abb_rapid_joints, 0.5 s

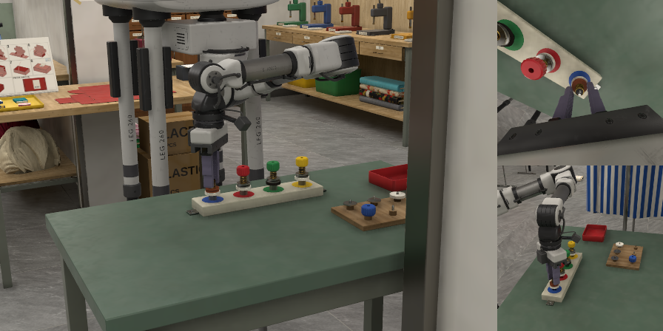R joints -29 106 86 119 74 86 -135, 594 -224 69, 1 0 -100, 70 -71 1, 26. Torso joints 575. Base. Camera 1895 -846 500, -84 46 -27, 49 87 -3
MoveAbsJ [-29.0,106.2,85.5,119.0,74.1,85.8,-134.6], vmax, fine, tool0;
g_MoveTo 26.5;
Set_torso [574.6];
Set_base [0.0,0.0,0.0];

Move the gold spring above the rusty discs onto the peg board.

MoveAbsJ [-29.3,106.0,86.1,119.3,74.7,85.2,-134.4], vmax, fine, tool0;
g_MoveTo 9.4;
Set_base [-0.1,-0.1,0.0];
